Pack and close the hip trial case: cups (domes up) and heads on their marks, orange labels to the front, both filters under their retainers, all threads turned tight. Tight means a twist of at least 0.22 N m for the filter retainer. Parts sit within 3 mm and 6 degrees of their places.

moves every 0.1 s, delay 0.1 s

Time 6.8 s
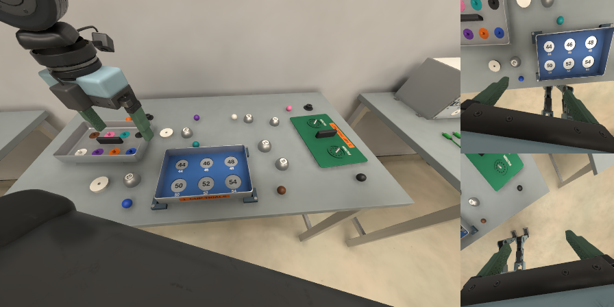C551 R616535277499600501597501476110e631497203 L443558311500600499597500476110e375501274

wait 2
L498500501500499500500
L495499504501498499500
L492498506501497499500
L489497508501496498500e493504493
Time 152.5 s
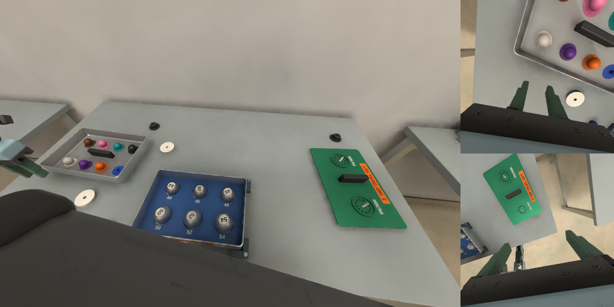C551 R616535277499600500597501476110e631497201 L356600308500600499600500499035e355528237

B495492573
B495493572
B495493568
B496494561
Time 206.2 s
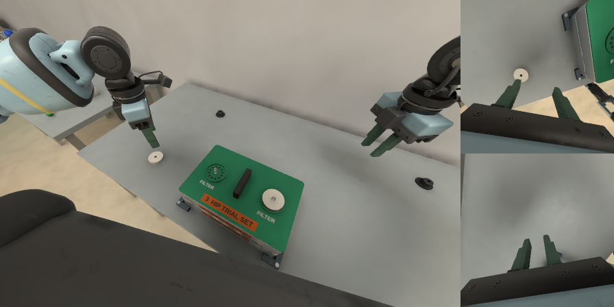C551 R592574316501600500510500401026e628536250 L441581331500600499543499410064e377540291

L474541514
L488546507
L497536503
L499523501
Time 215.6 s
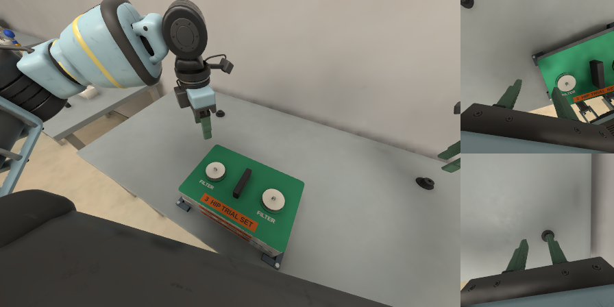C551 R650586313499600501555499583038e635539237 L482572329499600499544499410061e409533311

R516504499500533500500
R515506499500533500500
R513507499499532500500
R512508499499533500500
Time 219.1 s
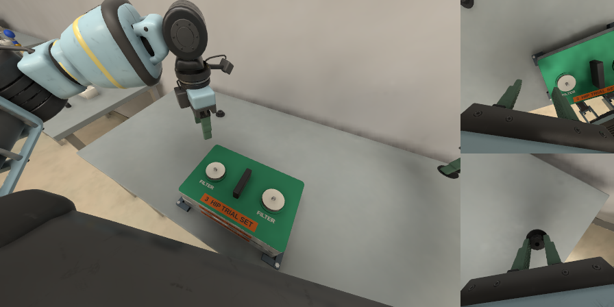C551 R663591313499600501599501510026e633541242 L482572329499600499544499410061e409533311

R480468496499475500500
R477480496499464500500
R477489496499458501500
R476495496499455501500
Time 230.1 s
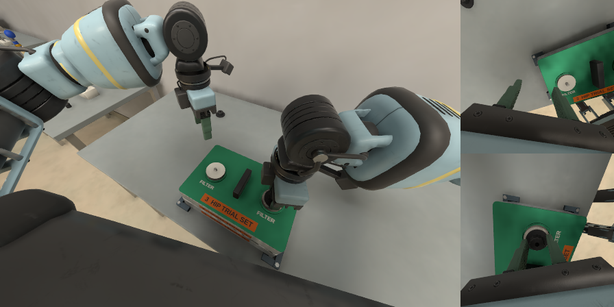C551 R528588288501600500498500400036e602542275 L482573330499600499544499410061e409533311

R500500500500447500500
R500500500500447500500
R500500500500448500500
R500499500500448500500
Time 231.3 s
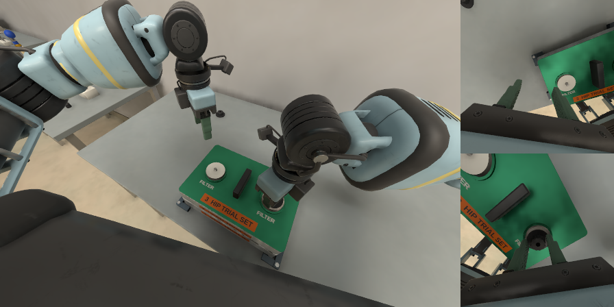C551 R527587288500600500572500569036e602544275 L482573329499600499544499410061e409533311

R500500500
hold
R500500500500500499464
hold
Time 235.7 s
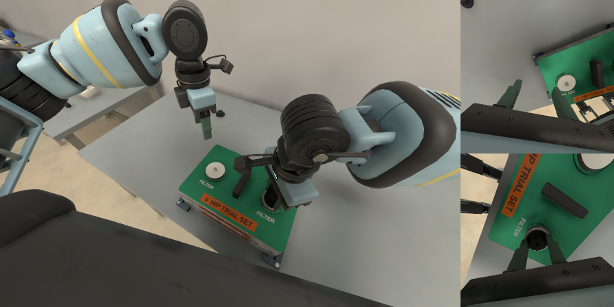C551 R527587288501600500476500597036e603537274 L482572329499600499544499410061e409533311

R500500500500478500500
R500500500500459500500
R500500500500449500500
R500500500500448500500
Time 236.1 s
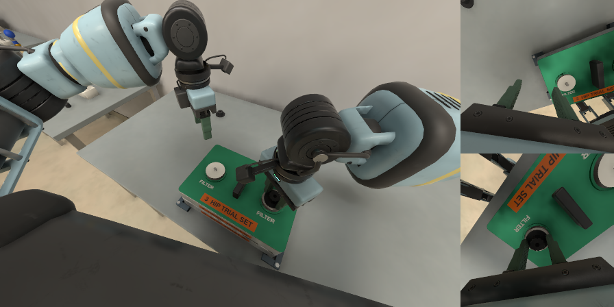C551 R527587288500600500446500584036e603537274 L482572329499600499544499410061e409533311

R500500500500448500500e499499500
R500500500500448500500
R500500500500448500500
R500501500500448500500
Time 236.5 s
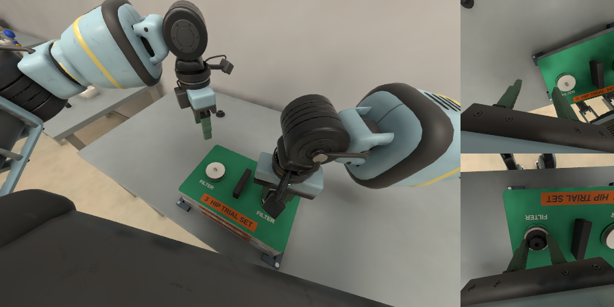C551 R527587288500600500402501522036e603538275 L482573329499600499544499410061e409533311

R500500500500447500500
R500500500500448500500
R500500500500448500500
R500500500500448500500
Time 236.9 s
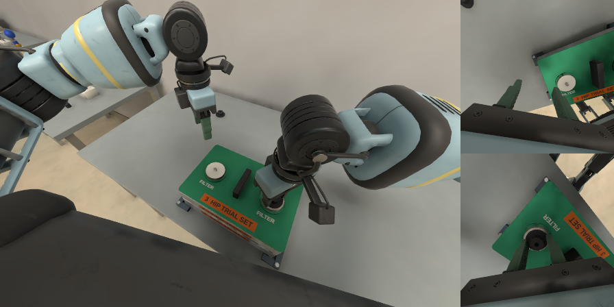C551 R527588288501600499416500446036e602540275 L482573329499600499544499410061e409533311

R500500500500448500500
R500500500500448500500e500499500
R500500500500448500500
R500500500500448500500
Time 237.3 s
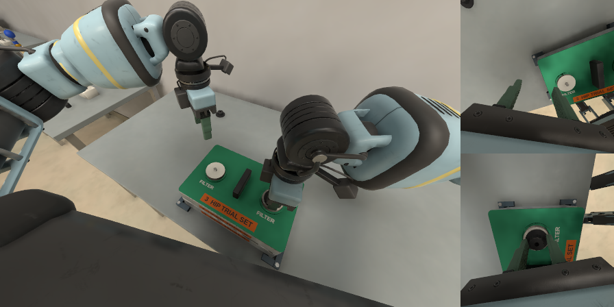C551 R527588288501600500478500402036e602541275 L482573329499600499544499410061e409533311

R500500500500449500500
R499500500500448500500
R499500500500448500500
R500500500500448500500
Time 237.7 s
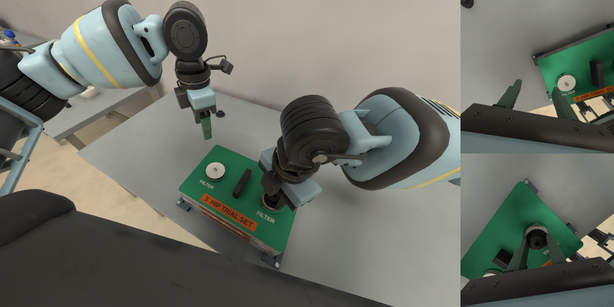C551 R527587288501600500553500415036e602542275 L482573329499600499544499410061e409533311

R501500500500448500500
R500500500500447500500
R500500500500447500500e499498500
R500500500500448499500
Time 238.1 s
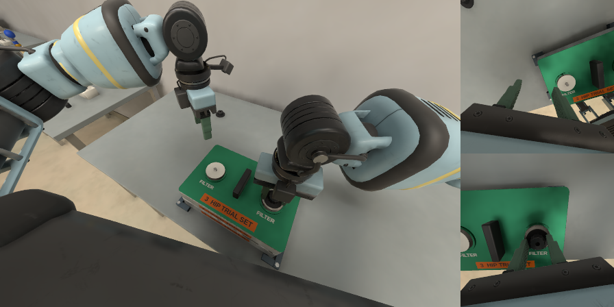C551 R527587288500600500597500478036e602543275 L482573329499600499544499410061e409533311

R500500500500449499500
R500500500500447500500
R500500501500448500500
R500500500500452500500
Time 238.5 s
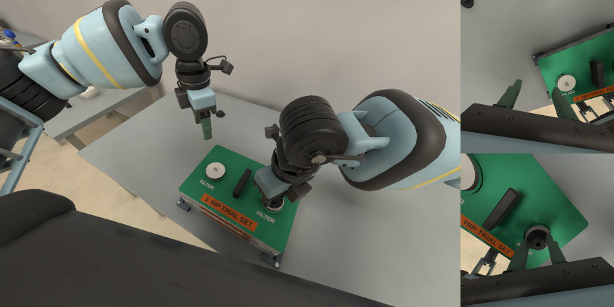C551 R527588288501600500589499545036e602543275 L482573330499600499544499410061e409533311

R499500500500470500500
R500500500500489500500
hold
R500500500500501500464
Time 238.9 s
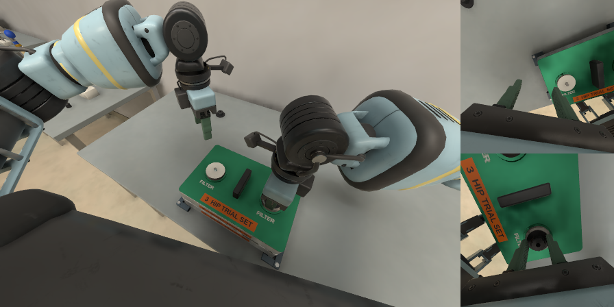C551 R527588288500600500551500586036e602544275 L482573330499600499544499410061e409533311

hold
R500500500500500500500
hold
R500500500500504500500
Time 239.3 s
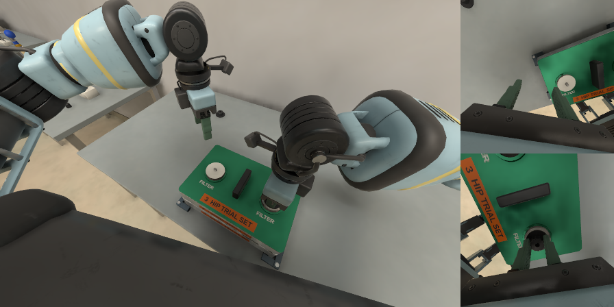C551 R527588288500600500552500586025e602544275 L482573330499600499544499410061e409533311

R500500500500522500500
R500500500500541500500e501497500
R500500500500550500500
R500500500500552500500
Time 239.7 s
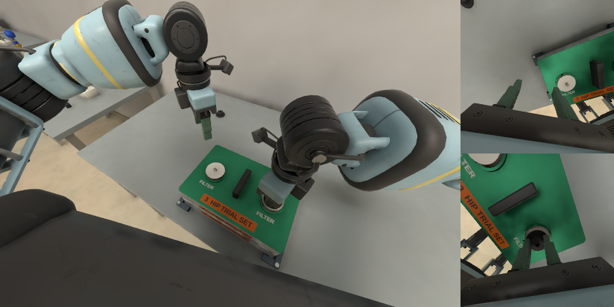C551 R527588288501600500576500566025e602544275 L482573329499600499544499410061e409533311

R500500500500552500500
R499500499500553500500e501497500
R499500499500552500500
R499500500500552500500
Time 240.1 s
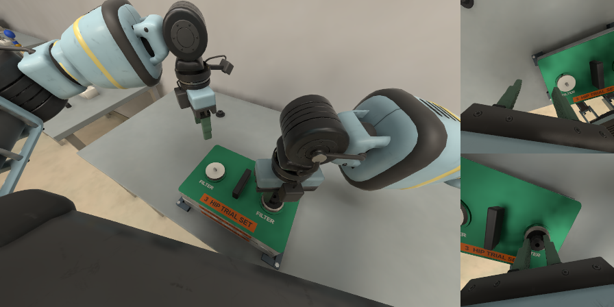C551 R527588288501600500600499493025e602543275 L482573329499600499544499410061e409533311

R499500500500552500500
R500500500500552500500e500497500
R500500500500551500500
R500500500500552500500
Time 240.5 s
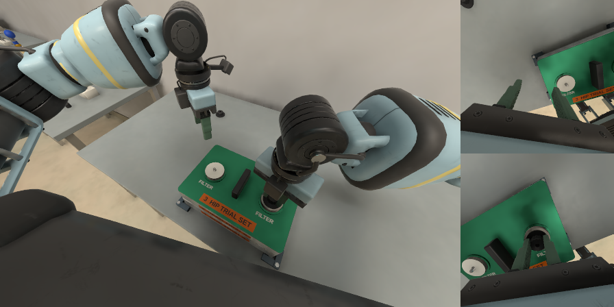C551 R527588288501600500566499425025e602542275 L482573329499600499544499410061e409533311

R499500500501552500500
R499500500501552500500e500496500
R499500501501553500500
R499500501501553500500
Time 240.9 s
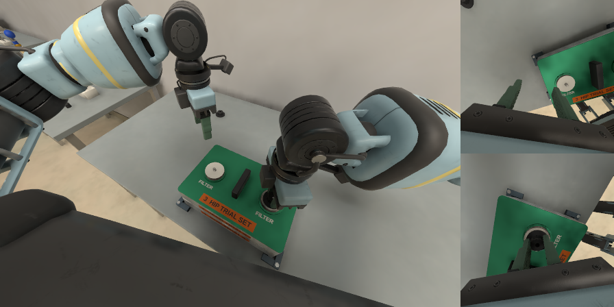C551 R527588288501600499494499400025e602541275 L482573329499600499544499410061e409533311

R499500501501552500500
R500500501501552500500e500496500
R500500501501551500500
R500500501501552500500
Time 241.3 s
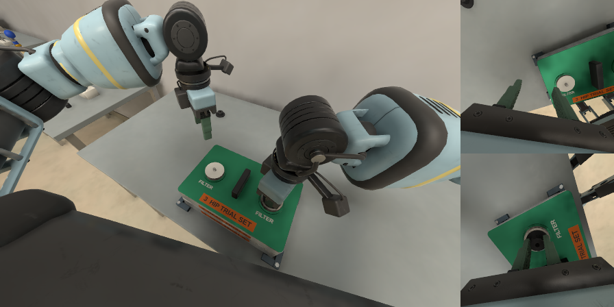C551 R527588288501600499424500434025e602540275 L482573329499600499544499410061e409533311

R500500501501553500500
R500500501501552500500e499496500
R500500501501552500500
R500500501501552500500
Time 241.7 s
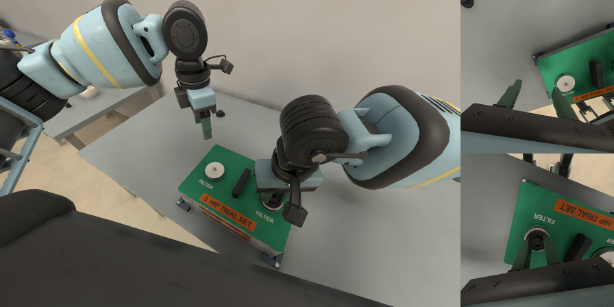C551 R527588288500600499400500507025e602540275 L482572329499600499544499410061e409533311

R501500500500553500500e501495499
R501500500500552500500
R501500500500552500500
R500500500500548500500
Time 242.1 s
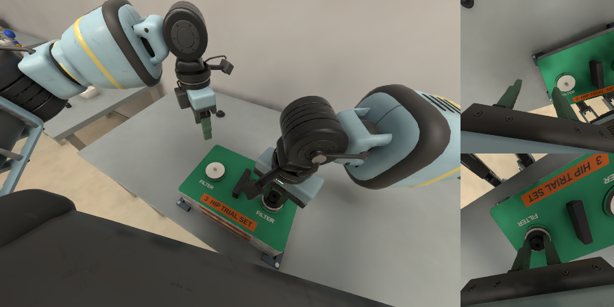C551 R527588288500600500434500575025e603538275 L482573330500600499544499410061e409533311

R500500500500530500500
R500500500500511500500
hold
hold
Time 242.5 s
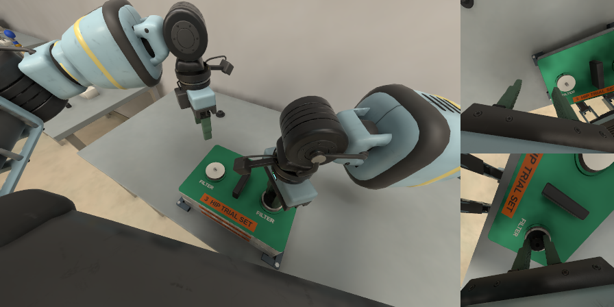C551 R527588288500600500475500597025e602538275 L482573330499600499544499410061e409533311

R500500500500500500511
hold
hold
hold
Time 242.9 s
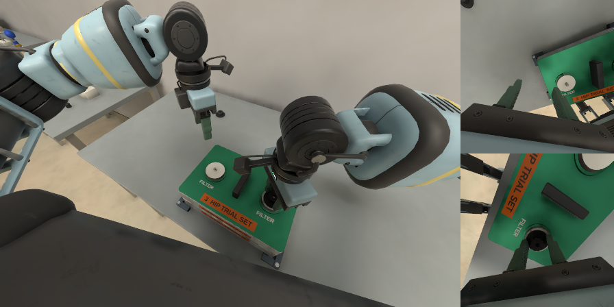C551 R527588288500600500475500597036e602538275 L482573330499600499544499410061e409533311

R500500500500488500500
R500500500500467499500
R500500500500453499500
R500500500500449500500e500499500
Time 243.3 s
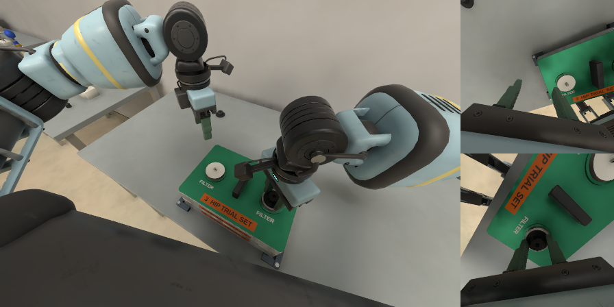C551 R527588288501600500454501589036e602539275 L482573330499600499544499410061e409533311

R500500500500448500500
R500500500500448500500
R500500500500448500500
R500500500500448500500
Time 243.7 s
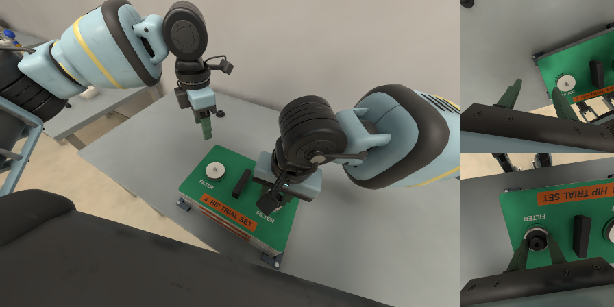C551 R527588288501600500405501531036e602539275 L482573329499600499544499410061e409533311

R500500500500447500500
R500500500500448500500
R500500500500448500500
R500500500500448500500
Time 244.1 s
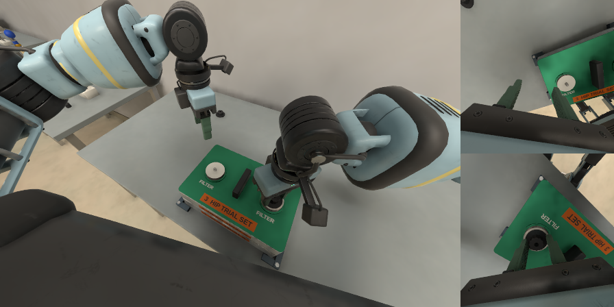C551 R527588288501600500411501455036e602540275 L482573329499600499544499410061e409533311

R500500500500448500500e500499500
R500500500500448500500
R500500500500448500500
R500500500500448500500
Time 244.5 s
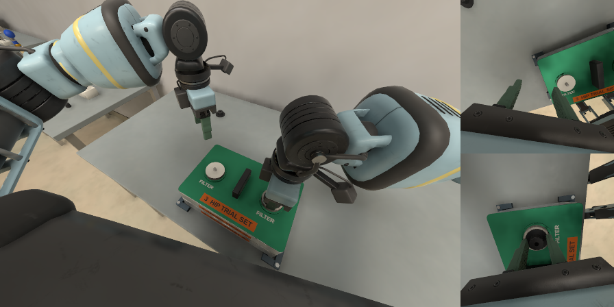C551 R527588288500600500469500405036e602541275 L482572329499600499544499410061e409533311

R500500500500448499500
R500500500500448499500
R500500500500448500500
R500500500499448500500
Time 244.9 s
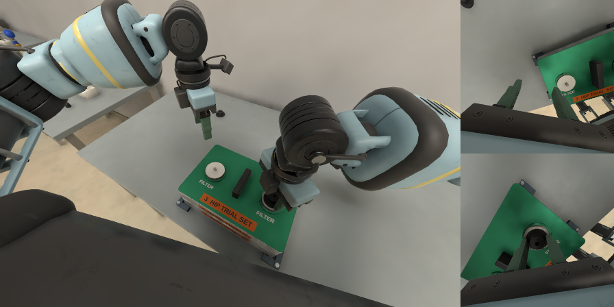C551 R527587288501600500545500411036e602542275 L482572329499600499544499410061e409533311

R501500500500459500500
R500500500500480500500e502497499
hold
hold
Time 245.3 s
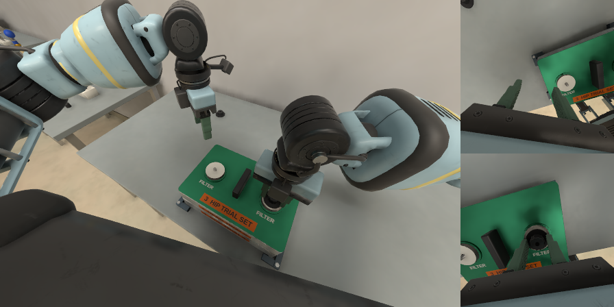C551 R527588288500600500586500449036e602543275 L482573329499600499544499410061e409533311

R500501500500501500464
hold
R500500500500500500500
hold
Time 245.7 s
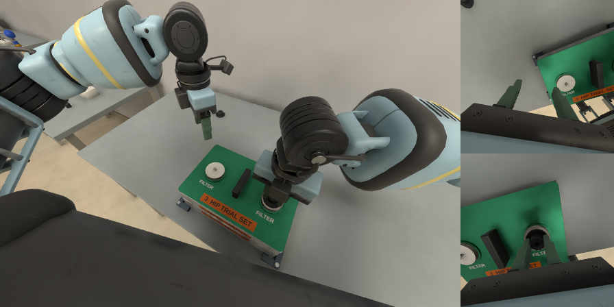C551 R527588288500600500586500449025e602542275 L482573330499600499544499410061e409533311

R500500500500510500500
R500500500500529500500
R500500500500543500500
R500500500500547500500
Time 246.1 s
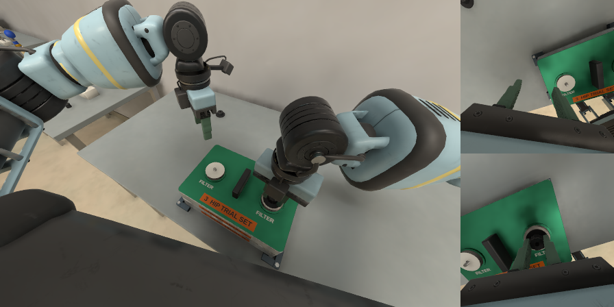C551 R527588288501600500574500433025e602542275 L482573330499600499544499410061e409533311

R500500500500546500500
R500500500500547500500e501496500
R500500499500547500500
R500500499500547500500
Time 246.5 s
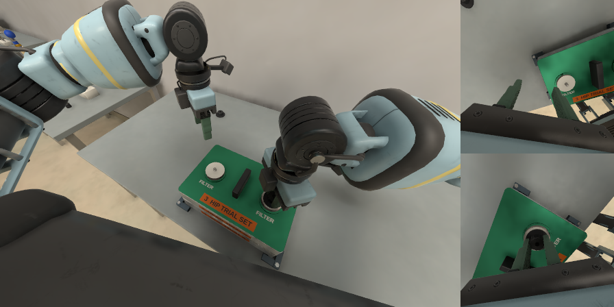C551 R527588288501600500513500401025e602542275 L482573329499600499544499410061e409533311

R500500500500547500500
R500500500500546500500
R500500500500546500500e500496500
R500500500500547500500
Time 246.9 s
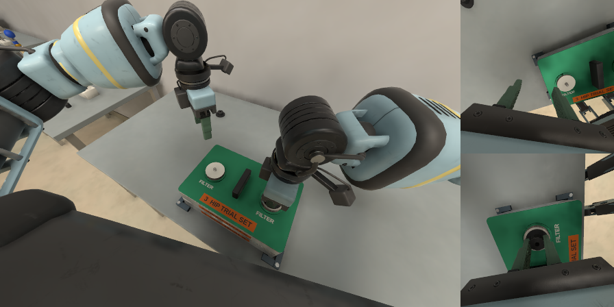C551 R527588288501600500446500416025e602541275 L482573329499600499544499410061e409533311

R500500500501543500500
R500500500501535500500
R500500500500528500500
R500500500500522500500
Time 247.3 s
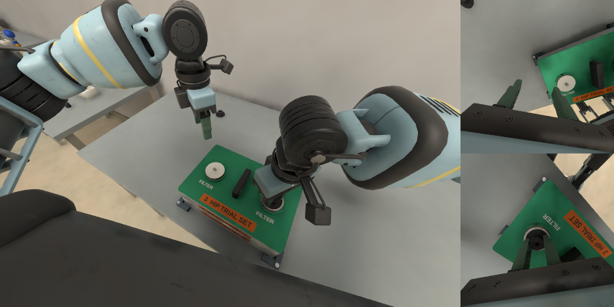C551 R527588288501600499407500463025e602540275 L482572329499600499544499410061e409533311

R500500500501515500500
hold
R500500500500502500500
hold
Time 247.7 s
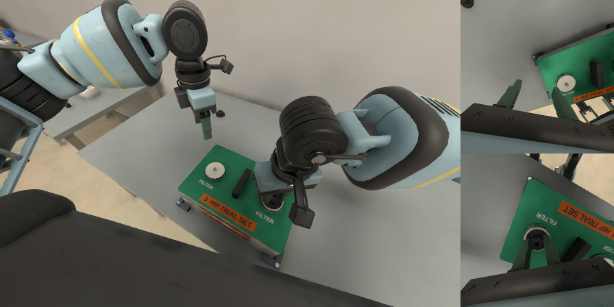C551 R527588288501600500401501485025e602540275 L482572329499600499544499410061e409533311

hold
R500500500500504500500
R500500500500508500500
R500500500500509500500e500496500
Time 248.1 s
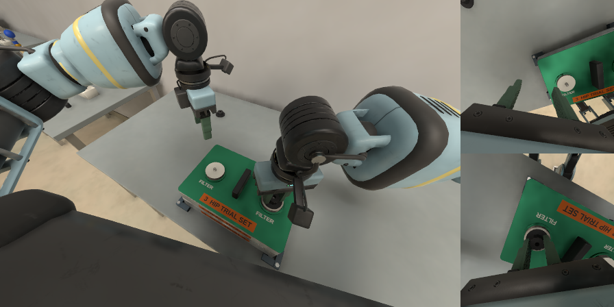C551 R527588288501600500401501488025e602540275 L482572329499600499544499410061e409533311

R500500500500509500500
hold
hold
hold
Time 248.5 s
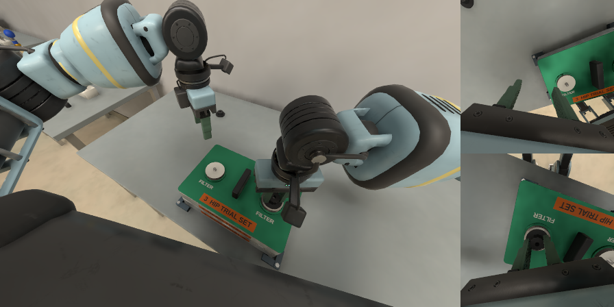C551 R527588288501600500400501499025e602539275 L482572329499600499544499410061e409533311

R500500500500505500500
R500500500500507500500
R500500500500506500500
hold
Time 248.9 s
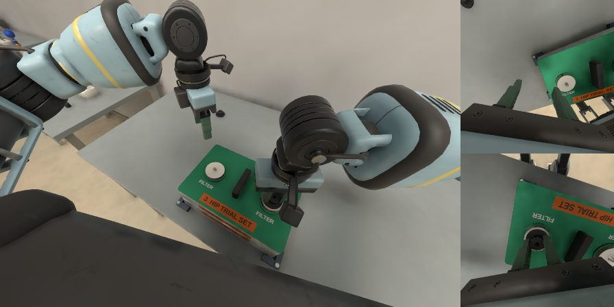C551 R527588288501600500400501503025e602539275 L482572329499600499544499410061e409533311

hold
R500500500500501500515
hold
hold
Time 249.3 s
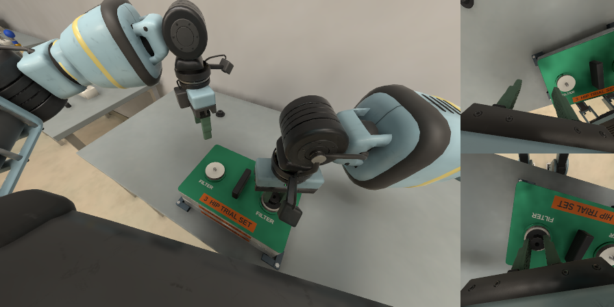C551 R527588288501600500400501505026e602539275 L482572329499600499544499410061e409533311

R500500500500501500500
R500499500
R501492500
R503483499
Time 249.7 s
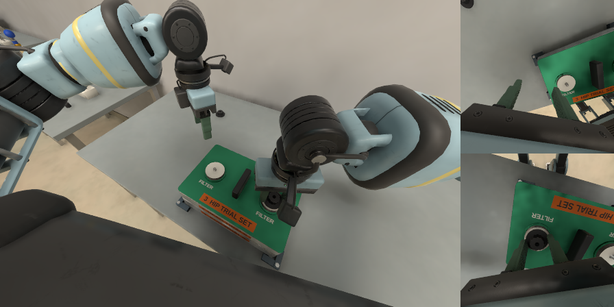C551 R527587288501600500400501506040e602539275 L482572329499600499544499410061e409533311

R508474497500496500500
R514469495500491500500
R515476495500481500500
R515487495500471500500
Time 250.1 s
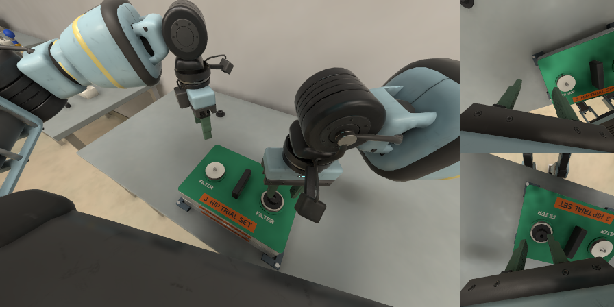C551 R530577287500600500400500499040e605534273 L482572329499600499544499410061e409533311

R514493495500466500500
R515495495500466499500
R517497494500466499500e513494488
R518498493499466500500e517490484
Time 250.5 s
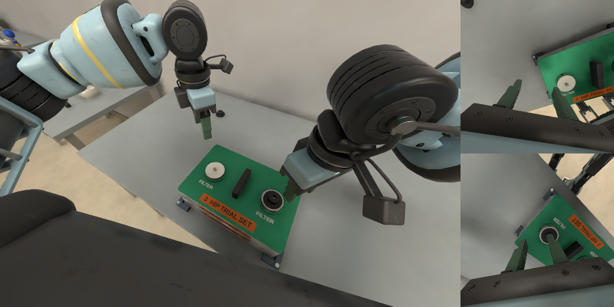C551 R537573285500600500411500454040e610534269 L482572329499600499544499410061e409533311

R519499493499466500500e517496484
R520500493500466500500
R520500492500466500500
R520500493500466500500
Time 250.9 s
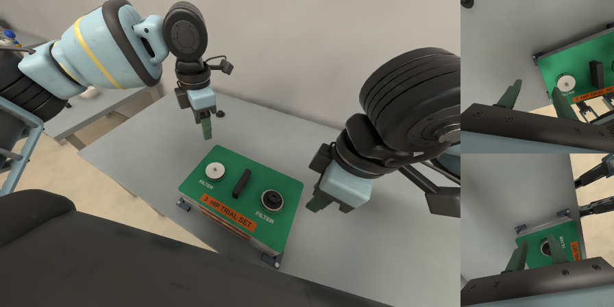C551 R545573282500600500446500416040e618533262 L482573330499600499544499410061e409533311

R520500493500466499500
R519500493500467499500
R515500494499474500500
R510500496499483500500
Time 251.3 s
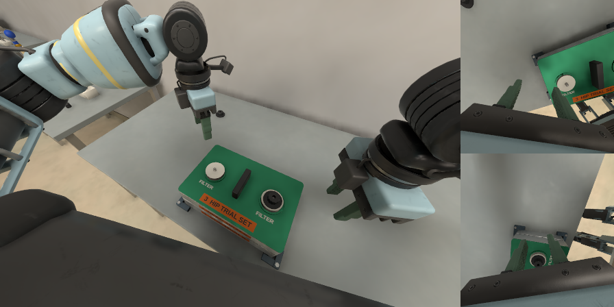C551 R554573279501600500493500400040e625536255 L482573329499600499544499410061e409533311

R505501498500491500500
hold
hold
hold
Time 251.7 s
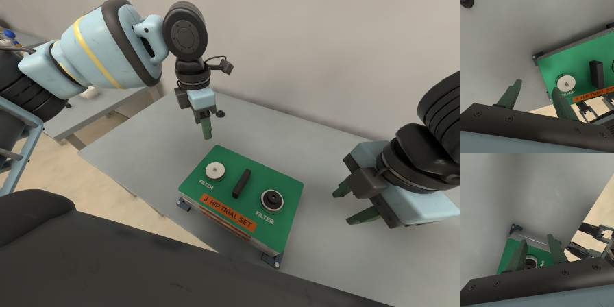C551 R557573277500600500510500401040e627538252 L482573329499600499544499410061e409533311

B503502497
B510509488
B520517476
B528523467
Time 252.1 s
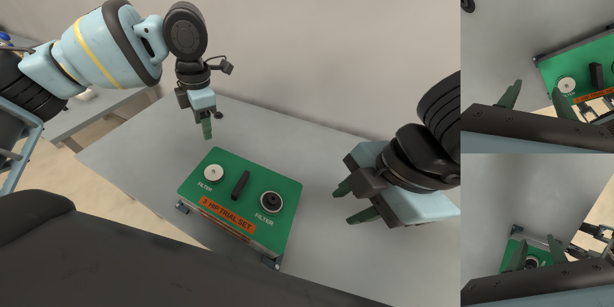C550 R557573278500600500510500401040e626538253 L482572330499600499544500410061e408533310

B532525464
R500500502 B529523468
B521517476
B509508488
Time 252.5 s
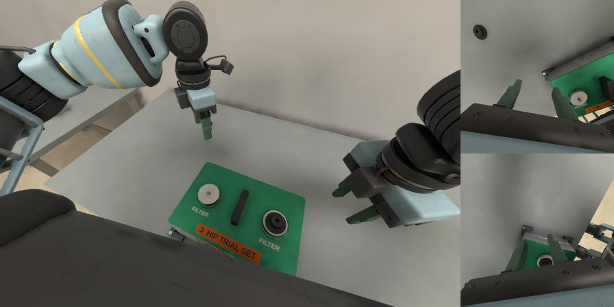C551 R557573277500600500510500400040e627538251 L482573329499600499544499410061e409533308

hold
hold
hold
hold
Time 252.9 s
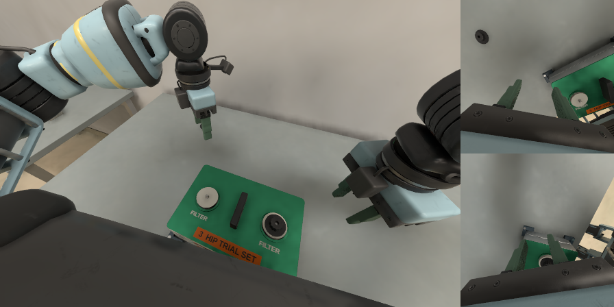C551 R557573278500600500510500400040e626538253 L482573330499600499544499410061e409533312

hold
hold
hold
L499502506500497500500
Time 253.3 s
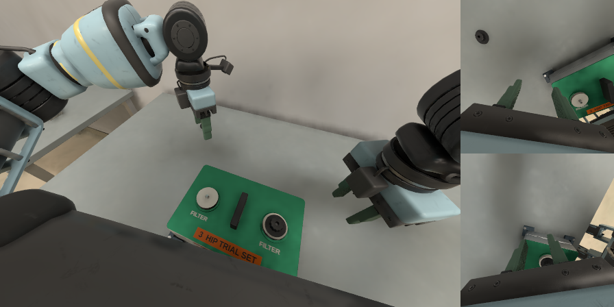C551 R557573278500600500510500400040e627538253 L482573330499600499544499410061e409533311

L497505515500493500495
L495509528500488500500
L493513540500483500496
L491516549500478500500
